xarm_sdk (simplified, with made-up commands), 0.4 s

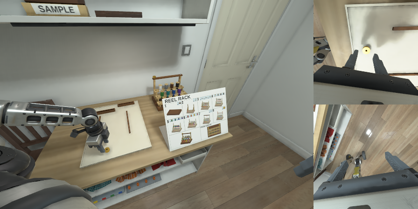R 386 -315 264, 0 0 -100, 0 -100 0, 110. L 276 423 65, 0 0 -100, 87 49 0, 44. Base. Head 26 37. Camera 118 38 572, 72 35 -60, 44 -90 0
right.set_servo_cartesian([386.4, -314.5, 264.3, 180.0, 0.0, -0.1])
right.set_gripper_position(850)
left.set_servo_cartesian([275.7, 422.7, 64.7, 179.8, -0.1, 119.4])
left.set_gripper_position(344)
base.move(0.0, 0.0, 0.0)
head.move(25.9, 37.1)

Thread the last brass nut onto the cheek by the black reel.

right.set_servo_cartesian([386.5, -314.6, 264.1, 180.0, 0.0, -0.1])
left.set_servo_cartesian([277.8, 422.7, 46.9, 179.8, -0.1, 119.2])
head.move(26.0, 37.1)
